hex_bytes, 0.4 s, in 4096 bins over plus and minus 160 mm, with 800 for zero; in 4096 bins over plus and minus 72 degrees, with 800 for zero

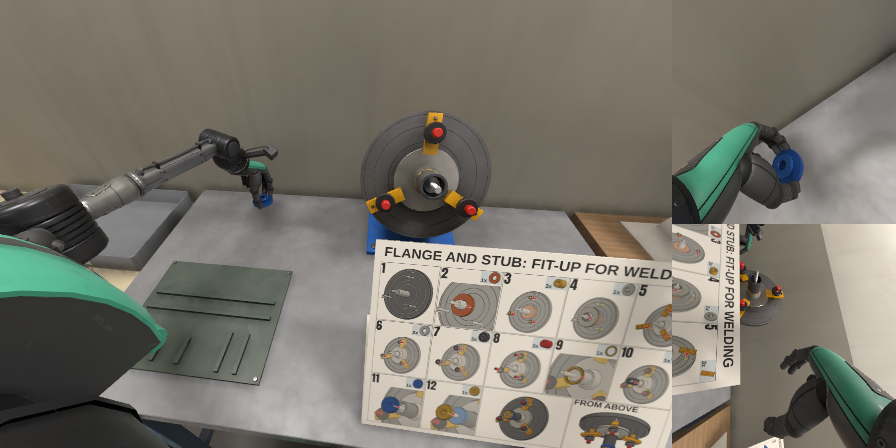R 486 223 243, 39 65 65, -64 -32 70, 73, tips 14 3 124, 24 91 126, 6 91 125, -10 40 65, -22 39 59. L -210 480 640, 5 99 -11, -12 -10 -99, 47, tips 16 -18 124, 24 -79 126, 6 -81 125, -10 -43 56, -22 -42 51. Base. Head 28 40. Camera 538, -1 67 74, 100 2 0

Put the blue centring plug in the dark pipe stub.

8B5A0C6C56FE7BF6B239B800800800800800800800800800800800800800800800AE7A1F63167C8FA7C9AB1800800800800800800800800800800800800800800800800800800800800
